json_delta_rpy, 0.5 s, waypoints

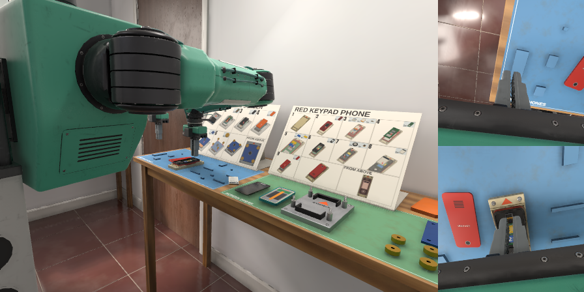R 598 102 50, 0 -1 -100, -18 -98 1, 7. L 623 359 88, 0 -1 -100, -14 -99 1, 3. Base. Camera -192 -579 305, 80 56 -21, 58 -82 3

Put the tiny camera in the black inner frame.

{"right": {"position": {"x": 0.0, "y": 2.2, "z": -5.1}, "rotation": {"roll": 0.2, "pitch": -0.1, "yaw": 0.0}, "grip": 0.04}, "left": {"position": {"x": 0.1, "y": -1.0, "z": 0.3}, "grip": 0.06}, "base": {"forward": 0.2, "left": 0.2, "turn_left": 0.0}}
